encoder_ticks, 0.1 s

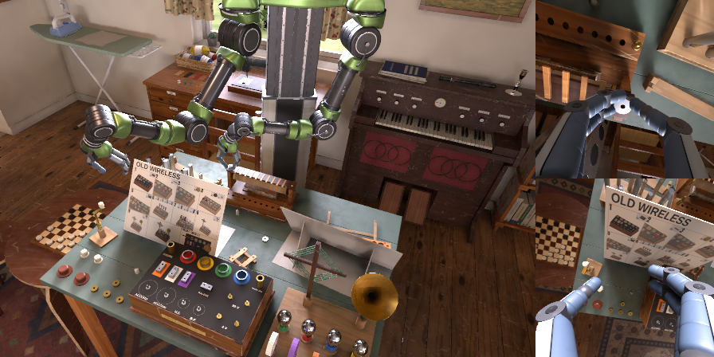R joints 45 38 85 -35 -108 -150, 418 -656 357, -24 17 -96, 12 98 14, 65, tips 0 -42 145, 12 40 146, -12 41 147. L joints -82 9 92 16 -66 155, 123 -278 138, 1 2 -100, -27 -96 -2, 9, tips 0 14 144, 12 -7 143, -12 -17 147. Torso joints 729. Base. Camera 1405 -209 1133, -77 6 -64, 6 100 3
2560,2480,3019,1655,820,338,65,0,-42,145,12,40,146,-12,41,147,1113,2150,3100,2225,1298,3809,9,0,14,144,12,-7,143,-12,-17,147,729,0,0,2048

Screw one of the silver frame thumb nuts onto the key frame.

2561,2479,3021,1655,819,338,66,0,-42,145,12,41,146,-12,41,147,1123,2157,3091,2294,1263,3690,0,0,-21,120,12,10,134,-12,16,129,729,0,0,2048
